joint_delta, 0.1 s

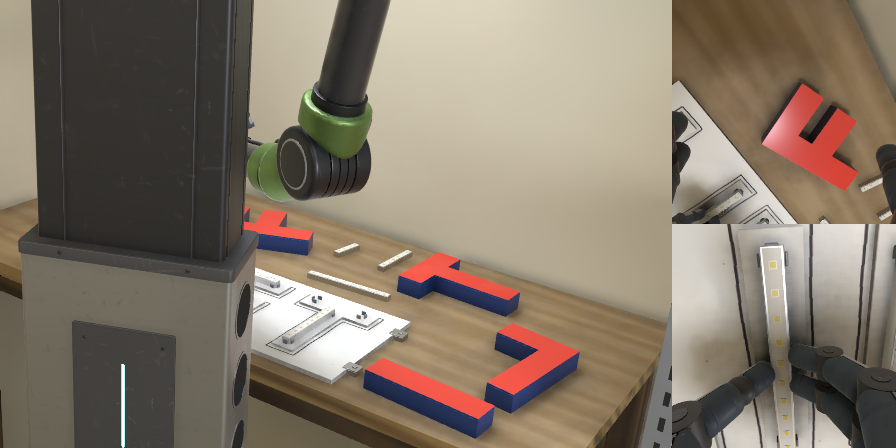R joints -43 8 75 20 -50 146, 408 125 32, -3 -4 -100, -36 -93 5, 8, tips 0 -15 145, 12 11 146, -12 10 147. L joints -1 19 87 37 -76 118, 650 143 206, 16 -5 -99, 48 -87 12, 126, tips 0 75 145, 12 -74 147, -12 -74 147. Torso joints 816. Base. Camera -1185 -381 796, 92 14 -38, 18 -98 7

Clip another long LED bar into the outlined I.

R501499503500497500492t500499500i500501500m500501500 B500500500
